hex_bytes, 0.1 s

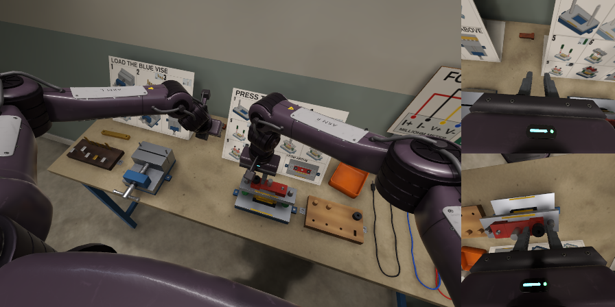R 86 615 364, 0 100 -1, -94 1 34, 35. L -66 574 537, 17 84 52, 95 0 -32, 23. Base. Camera 1616, 0 80 60, 100 0 0

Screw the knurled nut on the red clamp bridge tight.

800800800800800800A30800800800800800800C95800800800
